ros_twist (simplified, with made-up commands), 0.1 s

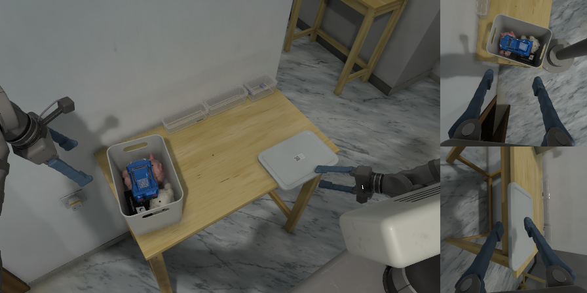R 370 -382 34, 77 41 -49, 49 12 87, 50. L 621 297 327, 7 -34 -94, -99 5 -9, 95. Camera 63 284 993, 50 -36 -79, -55 -84 4

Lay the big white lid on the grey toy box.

right_twist: {linear: {x: -0.022, y: 0.004, z: -0.032}, angular: {x: 0.06, y: -0.62, z: -0.33}}
right_gripper: {position: 0.050}
left_twist: {linear: {x: 0.000, y: 0.000, z: 0.000}, angular: {x: 0.00, y: 0.00, z: 0.00}}
left_gripper: {position: 0.095}
